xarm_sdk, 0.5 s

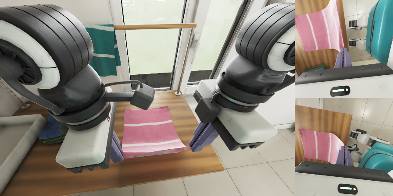R 289 -129 176, -1 7 -100, -99 -13 1, 2. L 264 74 175, 1 -7 -100, -99 -12 0, 2. Base. Head 0 42. Camera 154 0 468, 74 0 -67, 0 -100 0
right.set_servo_cartesian([289.2, -129.5, 176.1, 179.7, 4.4, -82.6])
right.set_gripper_position(15)
left.set_servo_cartesian([263.5, 74.2, 175.1, 179.8, -4.1, -83.0])
left.set_gripper_position(12)
base.move(0.0, 0.0, 0.0)
head.move(0.0, 42.0)

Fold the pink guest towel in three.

right.set_servo_cartesian([300.2, -130.3, 139.7, 176.1, 4.3, -82.9])
right.set_gripper_position(0)
left.set_servo_cartesian([274.3, 73.7, 139.2, 176.1, -4.2, -82.7])
left.set_gripper_position(0)
base.move(0.0, 0.1, 0.0)
head.move(-0.1, 42.0)
